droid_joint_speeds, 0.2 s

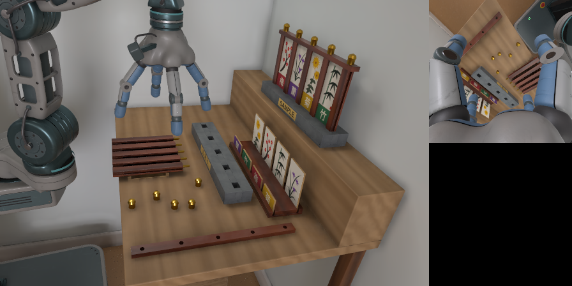R joints 54 -26 -6 83 0 103 -119, 402 -267 307, 0 0 -100, 0 100 0, 160, tips 0 -90 158, 90 0 158, 0 90 158, -90 0 158. Torso joints 491. Base. Camera 250 -878 595, 35 79 -50, 93 -36 9

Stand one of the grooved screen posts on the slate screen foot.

[-0.17, -0.11, -0.17, 0.53, -0.24, -0.27, 0.33, 0.12, 0.000, 0.012, -0.003, -0.009, 0.000, -0.003, 0.000, -0.010, -0.003, 0.009, 0.000, -0.003, 0.000, 0.000, 0.000, 0.00]
